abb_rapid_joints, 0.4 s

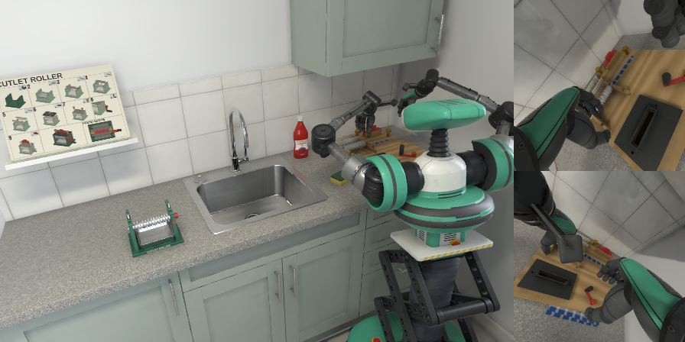R joints 122 50 -76 107 84 -93 54, 500 -146 1169, 0 2 -100, 100 6 0, 63, tips 15 8 124, 21 86 125, 4 86 125, -12 87 121, -28 89 109. L joints 114 25 -83 88 75 -79 51, 581 -2 1084, 0 -1 -100, -97 25 0, 38, tips 15 -20 125, 21 -73 126, 4 -73 125, -13 -74 122, -27 -75 109. Torso joints 212. Base. Camera -980 808 1805, 87 -15 -47, -20 -98 -7
T_ROB_R: MoveAbsJ [122.1,49.6,-75.8,107.1,83.8,-93.4,53.8], vmax, fine, tool0;
T_ROB_R: g_MoveTo 63.5;
T_ROB_R: Set_thumb [15.3,7.9,124.5];
T_ROB_R: Set_index [21.3,86.2,125.2];
T_ROB_R: Set_middle [4.1,86.5,125.2];
T_ROB_R: Set_ring [-12.1,86.6,121.4];
T_ROB_R: Set_little [-27.6,88.9,109.3];
T_ROB_L: MoveAbsJ [113.7,24.8,-83.5,88.0,74.5,-78.8,51.0], vmax, fine, tool0;
T_ROB_L: g_MoveTo 37.6;
T_ROB_L: Set_thumb [14.7,-20.1,124.6];
T_ROB_L: Set_index [21.2,-72.6,125.5];
T_ROB_L: Set_middle [3.8,-72.8,125.2];
T_ROB_L: Set_ring [-12.6,-73.7,121.6];
T_ROB_L: Set_little [-27.2,-75.4,109.4];
Set_torso [212.4];
Set_base [0.0,0.0,0.0];

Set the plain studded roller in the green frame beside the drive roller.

T_ROB_R: g_MoveTo 64.0;
T_ROB_R: Set_thumb [15.4,7.6,124.5];
T_ROB_R: Set_index [21.2,86.4,125.2];
T_ROB_R: Set_middle [4.1,86.8,125.2];
T_ROB_R: Set_ring [-12.1,86.4,121.4];
T_ROB_R: Set_little [-27.5,89.0,109.0];
T_ROB_L: MoveAbsJ [108.9,21.1,-84.5,76.5,67.0,-71.6,56.6], vmax, fine, tool0;
T_ROB_L: g_MoveTo 23.2;
T_ROB_L: Set_thumb [15.5,-32.8,122.3];
T_ROB_L: Set_index [21.2,-64.7,124.0];
T_ROB_L: Set_middle [3.8,-67.6,124.3];
T_ROB_L: Set_ring [-12.6,-68.2,121.7];
T_ROB_L: Set_little [-27.2,-70.4,109.4];
Set_base [0.0,-0.1,0.0];
